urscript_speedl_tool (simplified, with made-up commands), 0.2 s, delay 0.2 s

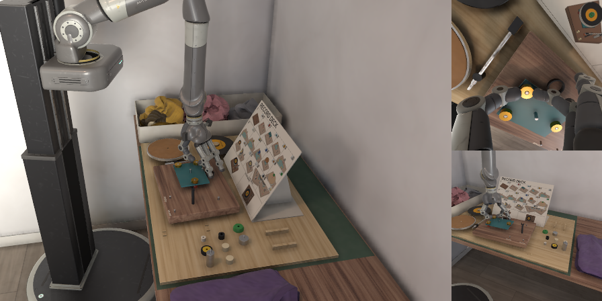R -85 881 1419, 4 100 -3, 79 -5 -61, 19, tips 0 -22 158, 30 100 174, 0 20 160, -30 95 176. Base. Camera 959, 2 50 87, 100 -3 0

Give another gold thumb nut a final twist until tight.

speedl(in_tool([0.000, 0.000, 0.000, 0.00, 0.00, 0.00]), a=5)
rq_move(210)
set_thumb([0.000, -0.008, -0.004])
set_index([0.000, 0.000, 0.000])
set_middle([0.000, 0.007, -0.003])
set_ring([0.000, 0.000, 0.000])
set_base([0.000, 0.000, 0.00])
